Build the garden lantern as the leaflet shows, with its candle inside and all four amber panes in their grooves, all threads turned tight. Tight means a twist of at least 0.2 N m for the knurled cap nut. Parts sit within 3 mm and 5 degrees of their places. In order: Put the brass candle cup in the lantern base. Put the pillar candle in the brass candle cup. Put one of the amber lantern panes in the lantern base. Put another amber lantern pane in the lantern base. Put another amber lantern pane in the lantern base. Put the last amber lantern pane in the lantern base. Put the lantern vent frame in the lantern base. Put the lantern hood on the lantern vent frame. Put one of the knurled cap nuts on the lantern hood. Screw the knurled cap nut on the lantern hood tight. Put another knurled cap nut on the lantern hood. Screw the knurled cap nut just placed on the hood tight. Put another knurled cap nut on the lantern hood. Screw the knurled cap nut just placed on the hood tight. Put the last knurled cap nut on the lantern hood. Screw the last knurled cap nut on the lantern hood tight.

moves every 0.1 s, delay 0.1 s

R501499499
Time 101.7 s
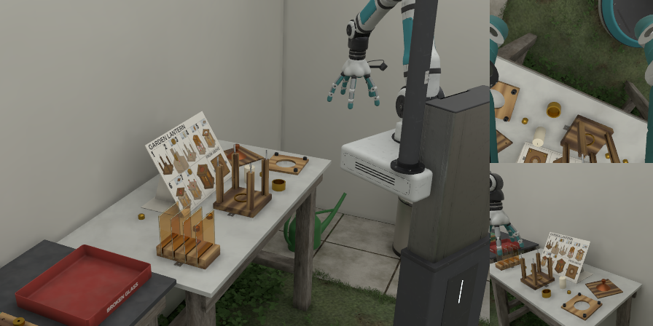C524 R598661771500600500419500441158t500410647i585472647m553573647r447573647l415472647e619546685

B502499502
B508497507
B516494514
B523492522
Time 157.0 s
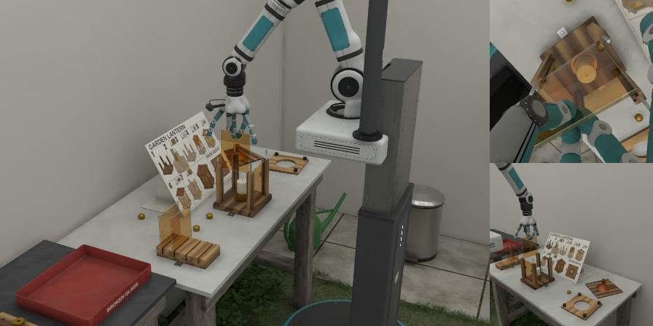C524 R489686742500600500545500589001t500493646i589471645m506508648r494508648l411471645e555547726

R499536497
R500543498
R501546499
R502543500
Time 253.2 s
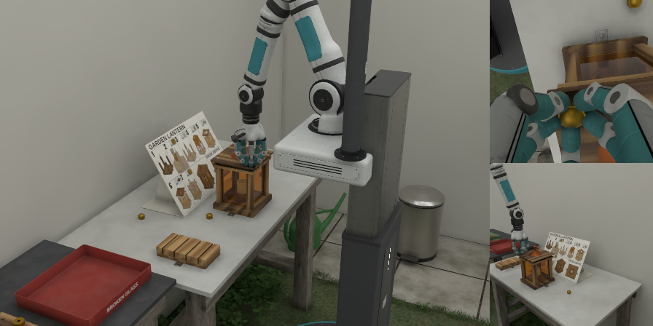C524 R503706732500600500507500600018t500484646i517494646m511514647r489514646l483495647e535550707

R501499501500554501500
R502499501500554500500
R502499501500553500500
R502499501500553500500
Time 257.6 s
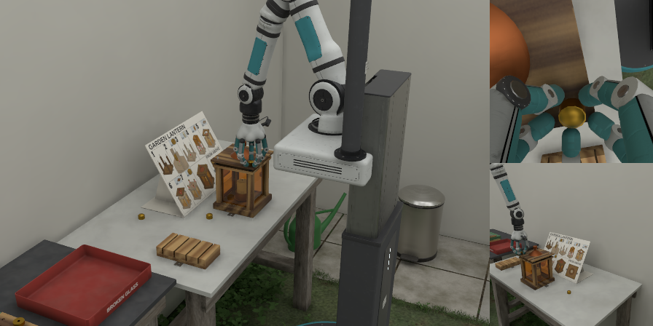C524 R503706732500600500503500400032t500476647i523493646m514519647r486519646l477493646e535550707

R501499500500462500500
R501500500500483501500
R502500500500496501500
R502499500
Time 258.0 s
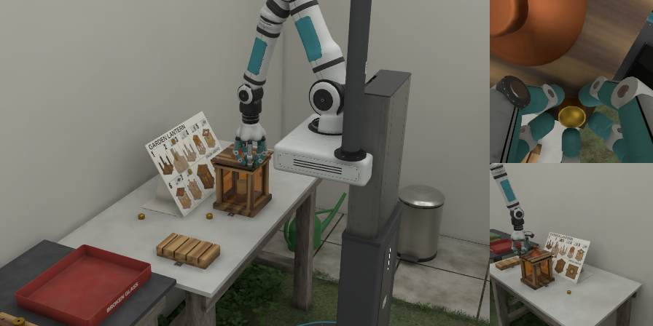C524 R503706732500600500554500416032t500476647i523493646m514519647r486519646l477493646e535550707

Rt500501499m499499499
Rt500504499i497501500m497496499r502497500l503501500
R501500500500501500500t500508500i494502500m497495500r504495500l507502500
R501500500500515500500t500510500i491503500m497496500r506492500l510503500
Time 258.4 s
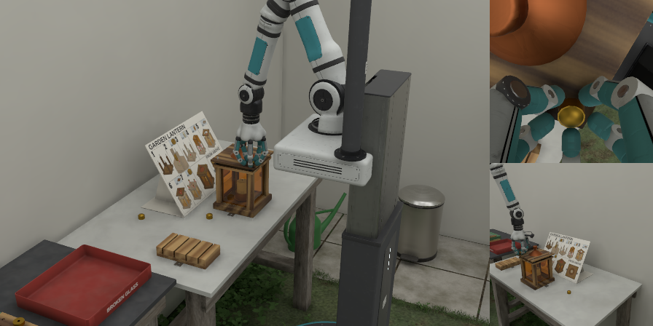C524 R503706732500600500554500416030t500477646i523493646m513518647r486519646l477493646e535550707

R501499500500535500500t500504500i496501500m497496500r503496500l505501500
R501499500500547500500t500499500i495501500m496496500r500500499l503501500
R502500500500551500500t500505497i494502497m496495497r504494496l506501497
R501500500500552500500t500512494i486505492m491489492r509487492l514504492
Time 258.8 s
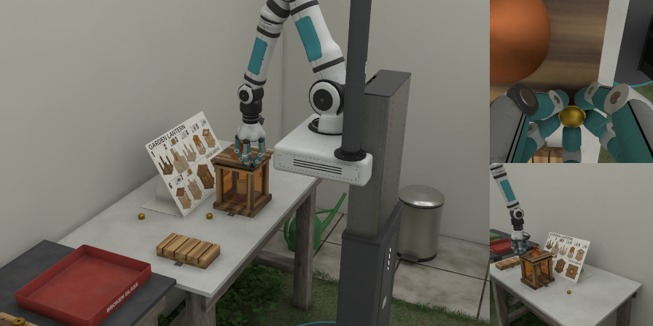C524 R503706732500600500513500401022t500482647i518494647m511515648r489516648l482495647e535550707

R501500500500552500500t500517491i480508486m487483486r514481487l522506486
R501499501500551500500t500517491i479509486m486482486r514481486l523506485
R501499500500551500500l523505485
R501499500500552501500l523504486
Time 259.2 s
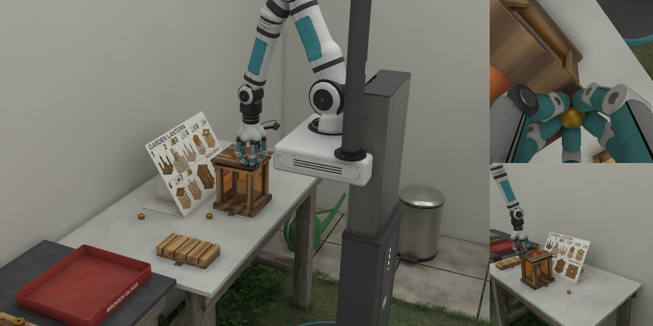C524 R503707732500600500440500420018t500484646i516494646m511514647r490515646l484496646e535550707

R501499500500552501500m486483486
R500499501500551500500
R500499501500551500500
R500498501500552501500
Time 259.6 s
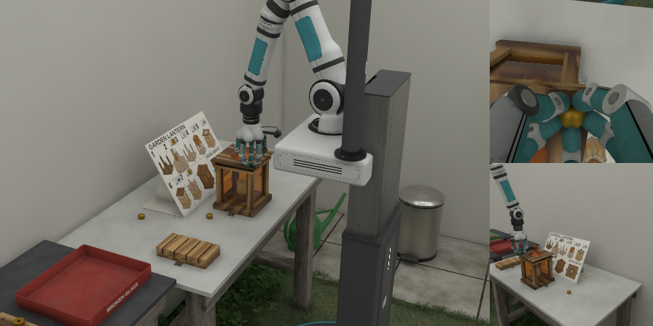C524 R503707732500600500401500484018t500484646i516494646m511514646r490514646l484496646e535550707

R501498501500552501500i481510486l522503486
R501499501500551500500
R500499501500551500500
R500498501500552501500
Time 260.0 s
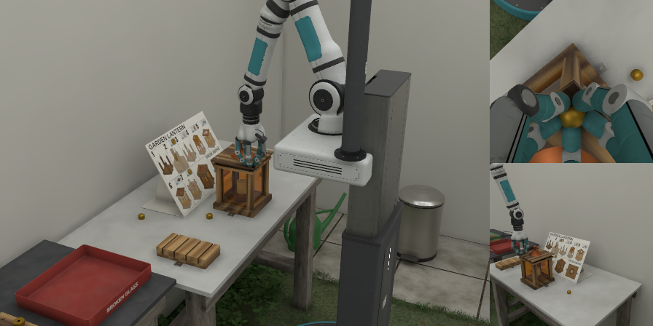C524 R503707732500600500418500558018t500484646i516494646m511514646r490514646l484496646e535550707

R501498501500552501500
R501498501500551501500
R501498501500551500500i481511487r513482487l523502486
R501498501500552500500
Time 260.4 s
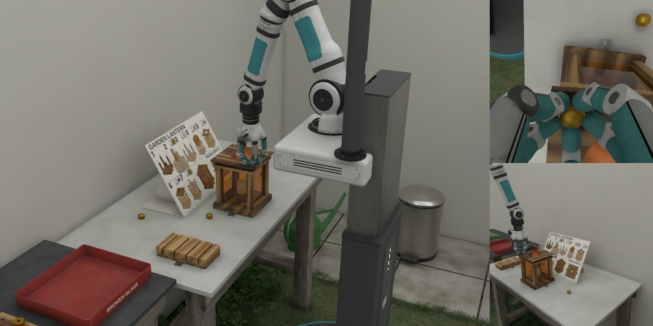C524 R503707732500600500481500598018t500484646i516494646m511514646r490514646l484496646e535550707

R501498501500552501500
R501498501500552501500
R501498501500552500500
R501498501500552500500i481512486m484484486r512481487l523500486
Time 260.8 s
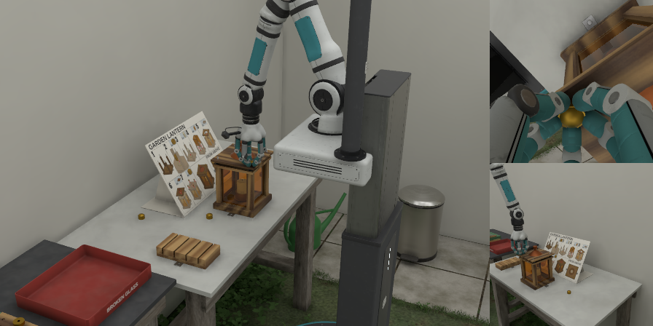C524 R503707732500600500555500583018t500484646i516494646m511513646r490515646l484496646e535550707

R501498501500552500500
R501498502500552500500i481514486m482485486r509480487l524497486
R501498502501552500500i481515486m480487486r507479488l524496486
R502498501501552500500m478488486r504477488l522501487
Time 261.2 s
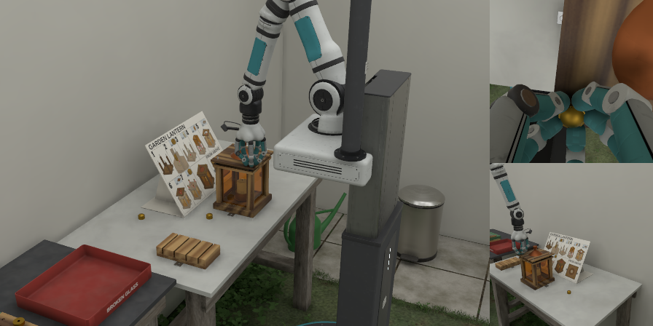C524 R502707732500600500598500522018t500484647i515493646m514510646r494517646l485495646e535551707

R503498500500546500500i485514488m478490487r502475487
R503498500500527500500i486515488m476492486r500473486l524500486
R503498499500510500500i487517489m475494487r499472486l525497485
Ri488517489r498471486l526496485
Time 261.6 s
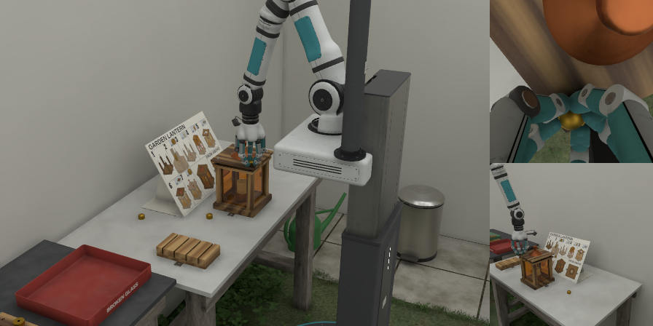C524 R502707732500600500593500463017t500486646i512492645m515507645r497519646l482497646e535551707

Ri489518489m474495487r497470486l526495485
Rt500509494i491510493m483496492r498480492l517501491
Rt500502499i498503499m496499499r500495499l504500499
R503497498t500499500i500499500m501500500r501500500l496503501
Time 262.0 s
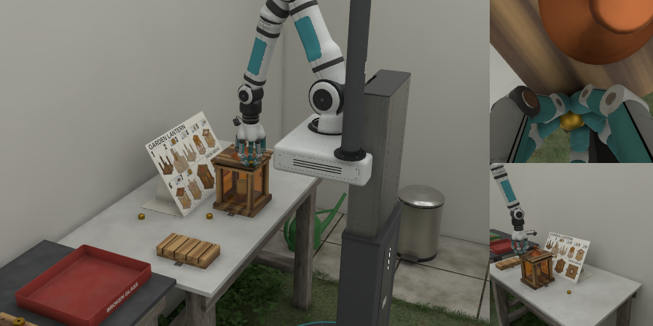C524 R502707733500600500592500461017t500486646i512493644m514508645r496519646l487490645e535551707

Rt500499500i501499500r500500499
Rt500499500i501500500m501501500r499500499l497503500
R502499498i501500500m500502500l498503500
Rt500497500i503500500m502504500r497503500l495503500
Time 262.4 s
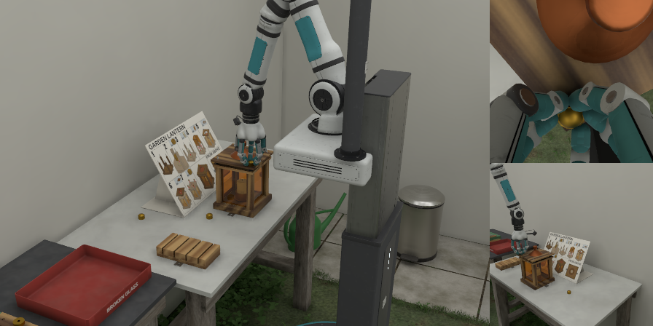C524 R503706732500600500592500460021t500483647i514491645m516508646r496520646l482491647e535550707

Rt500492499i509499500m502509500r493503500l492502499
Rt500490499i511500500m500512500r492501500l493500499
Rt500494500i510501501m498508501r493499501l497499500
R501495500t500498501i504501501r495498501l500498501
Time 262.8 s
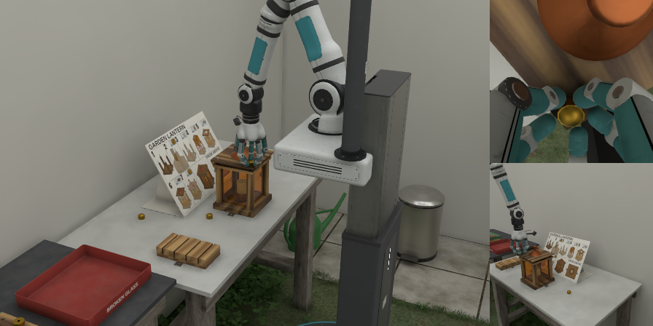C524 R503706732500600500592500460031t500476646i521491645m518515646r491522646l476494646e535550707

R501483500t500497501i504500501m500504501r495502501l498498501
R498471500500497500500t500494500i506498501m503506500r494505500l494497500
R489463497500487500500t500493500m504507500r495506500
R477467494500475500500m503505500l495498500
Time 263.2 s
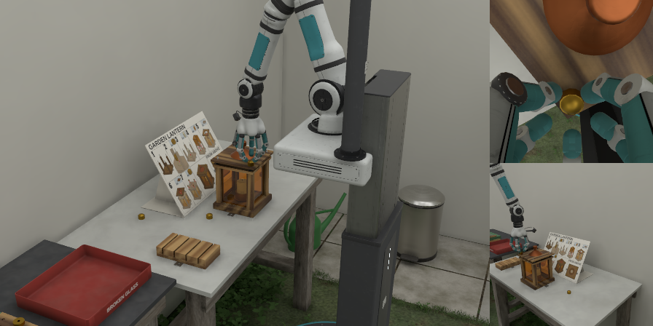C524 R502700732500600500592500462040t500471647i527491646m517522647r484523647l473492647e541547702

R464488492500463500500
R455509491500455500500
R452521490499452500500
R453524490499452500500
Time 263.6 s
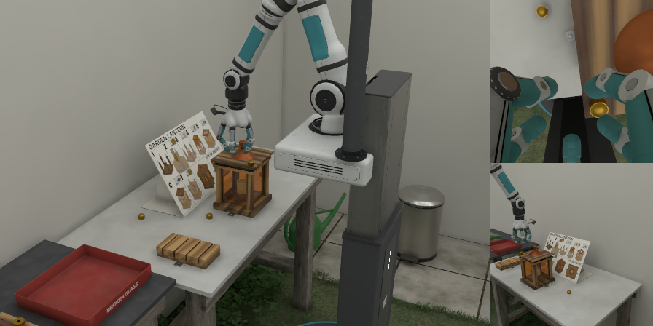C524 R488693728500600501599500512050t500467647i531490647m520527647r481527647l469490647e538547699

R454526490500452500500
R458529490500456501500
R469538492499466501500
R481547495499478501500
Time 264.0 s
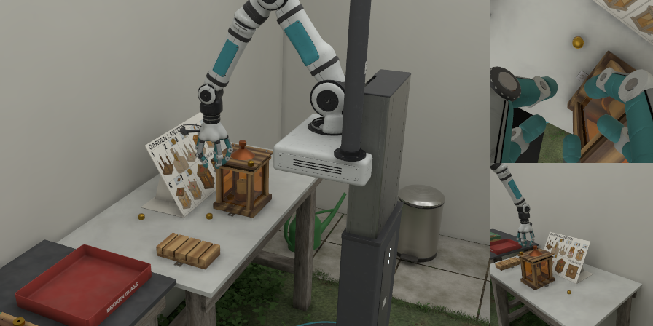C524 R468705724501600501568499573050t500467647i531490647m520527647r481527647l469490647e519557702

R491553499500490501500
R499555501
R502554501
R503549501
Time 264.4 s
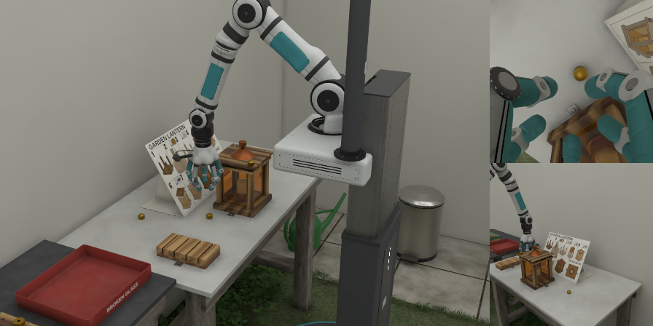C524 R462727722501600500552499586050t500467647i531490647m520527647r481527647l469490647e503572707

R502539501
R502527500500500501500
R502513500
hold
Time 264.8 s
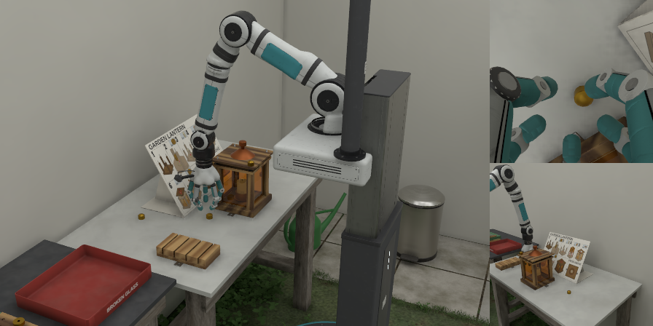C524 R462745722501600500552500585050t500467647i531490647m520527647r481527647l469490647e494586710

hold
hold
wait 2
R500499501
hold
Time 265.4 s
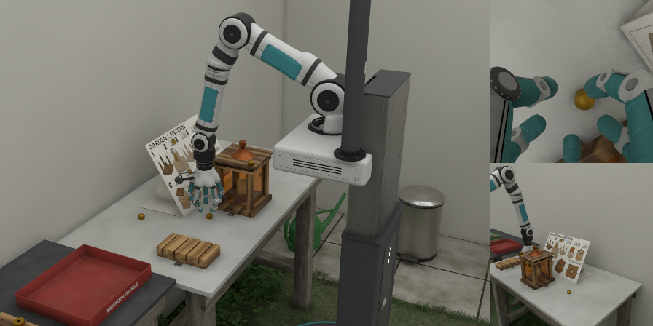C524 R462745722500600500552500585050t500467647i531490647m520527647r481527647l469490647e493586711

hold
R505506506t500501500i499501500m499499500r500499500l501500500
R507514512t500505500i495502500m497497500r503496500l504501500
R507521513m497496500r503495500l505502500
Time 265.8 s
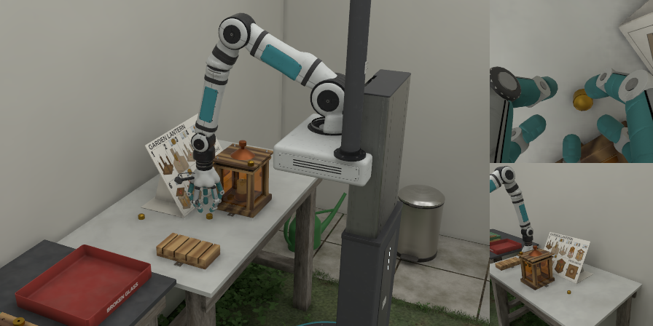C524 R462746723500600500552500585050t500467647i531490647m520527647r481527647l469490647e493587712

R506523509t500505500i494502500m497496500r503495500l505502500
R504520504t500505500i495501500m497496500r503495500l505502500
R502514501500500501500t500502499i496501499m498498499r502497499l503501499
R501506500t500507497i490503495m494491496r507491495l510503496
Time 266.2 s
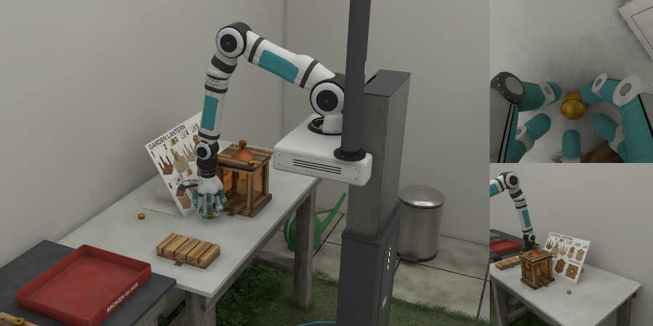C524 R464756727501600500552500585038t500473647i525492647m516522647r484522647l474492647e491595716

Rt500501500i499500500m499498500r501499500l502500500
Rt500504499i494502498m497495498r504495498l506502498
Rt500507497i490503495m494492495r506492495l510503495
Rt500500501i501500501m500500501r499501501l499500501
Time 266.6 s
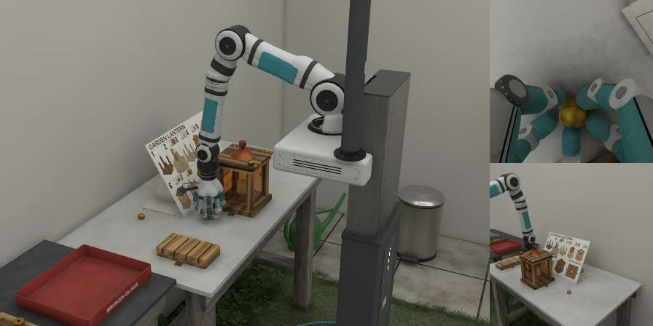C524 R464758727500600500552500585029t500477646i520493645m513518645r488517645l479493645e490597716

Rt500502502i504499502l497499503
R501499501500499500500t500496502i502500501r499503502l497499502
Rt500504499i493502498m497496498r504495498l506502498
R501500500500501500500t500508496i486505494m492489494r509489494l513505494
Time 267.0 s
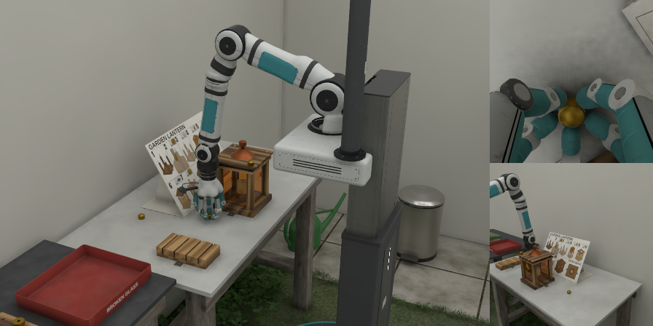C524 R464758727500600500551500586026t500479646i521493646m513517646r487517646l480493646e490597716

Rt500500501i501500501m500500501r499501501l500500501
R501499500t500498501i501500501m502502502r499501501l499499501
Rt500502499i495502498m498498499r503496498l504501498
Rt500507496i489504494m494492494r507491494l511503494
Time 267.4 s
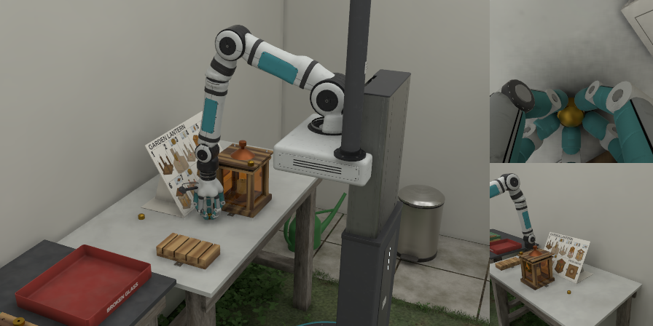C524 R464758727500600500552500585023t500480646i519494646m511515646r488516646l482494646e490597716

Rt500509495i487505492m492489492r508489492l513504492
Rm493491494r507490493l512504493
Ri488504493m494492495r507491494
hold
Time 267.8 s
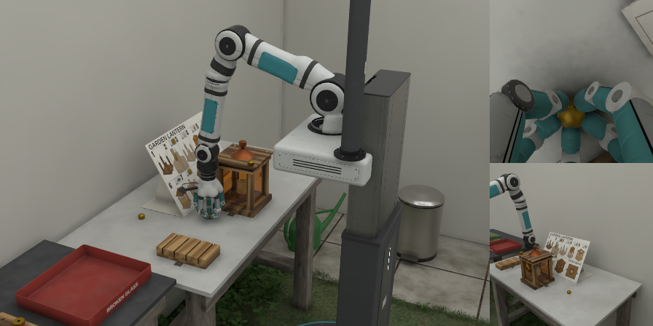C524 R464758727500600500552500585019t500482645i517494645m510514644r489514644l484495645e490597716

Rl511503494
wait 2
R501495499
R500490498
R498486494
R496484491
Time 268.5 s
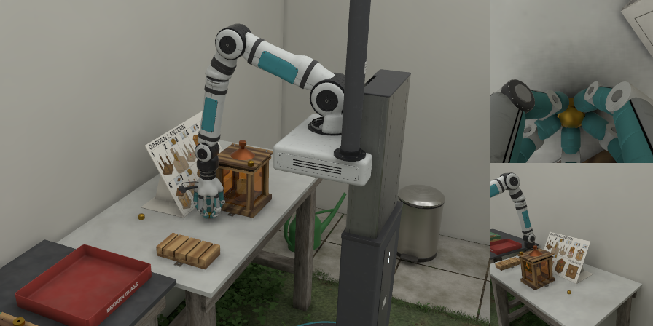C524 R464756727500600500552500585019t500482645i517494645m510514644r489514645l483495645e491595716

R495482489
R496479490
R498474494
R500468499
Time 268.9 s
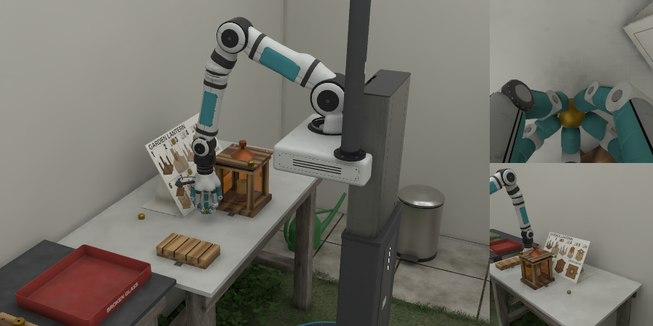C524 R462748722500600500552500585019t500482645i517494645m510514644r489514645l484495645e492589711

R501458501
R502449501
R501444500
R501445501500497500500i488505493r508492494
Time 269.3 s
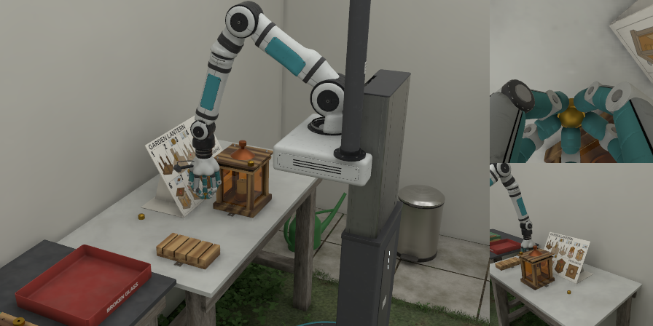C524 R462731722500600500552500585019t500482645i517494645m510514644r489514645l484495645e501575708

R502452504500485500500
R504461507500471499500
R505474509500460499500
R505484510500454499500
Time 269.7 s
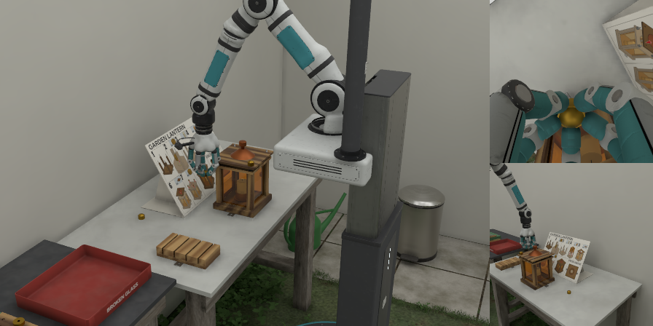C524 R462710723499600500532500595019t500483645i517494645m510514644r490514645l484495645e513561704

R506489511500452500500
R506489511500452500500
R506490511500452500500
R505490511500452500500
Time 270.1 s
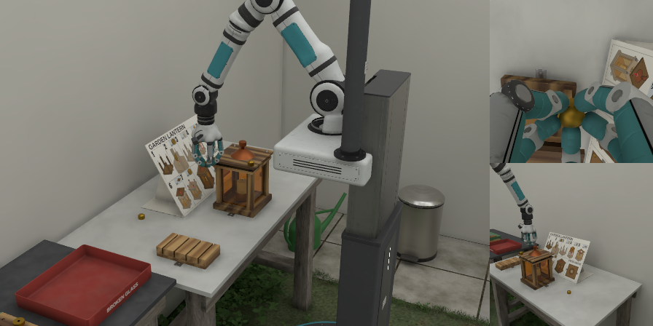C524 R464705728500600500463500593019t500483645i517494645m510514644r490514645l484495645e518558704

R505490511500452500500
R506490511500452499500
R506491510500452499500
R506491511500452500500
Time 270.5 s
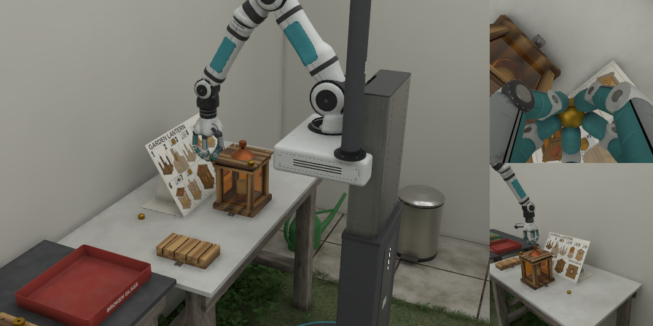C524 R466701732500600500411500545019t500483645i517494645m510514644r490514645l484495645e521557705

R506491511500452500500l512502494
R506490510500452500500
R505490510500452500500
R506491510500452500500
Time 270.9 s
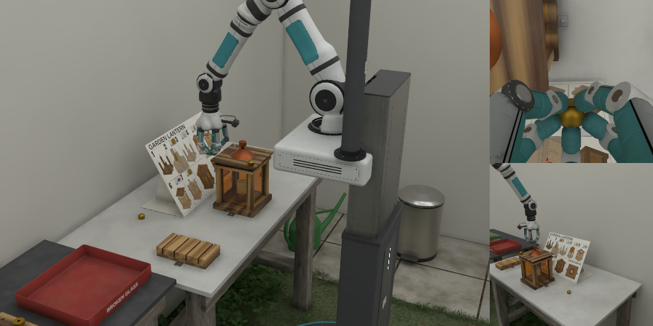C524 R468697737500600500403500475019t500483645i517494645m510514644r490514645l484495645e524555706

R506492511500452500500
R506493511500452500500
R505496510500452501500
R506500510500452501500
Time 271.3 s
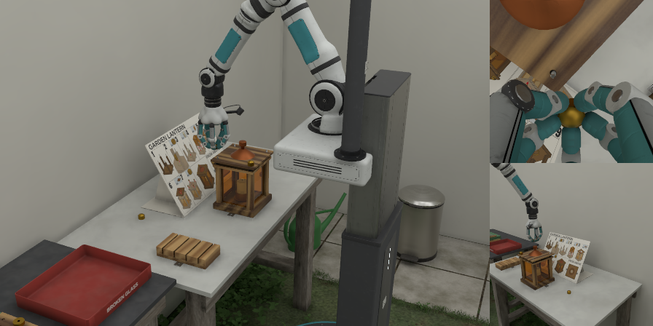C524 R470694741500600500443500418019t500483645i517494645m510514644r490514645l484495645e527554707

R506505511501452500500
R505511510501454500500
R504518508500465500500
R503521505500478500500
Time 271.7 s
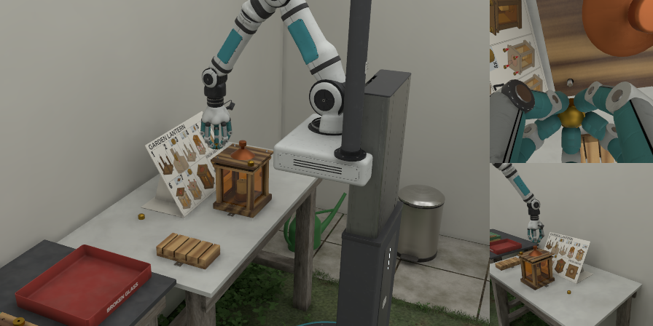C524 R472696746500600500511500401019t500483645i517494645m510514644r490514645l484495645e526555710

R502514502500490500500
hold
hold
R502499500501500501500
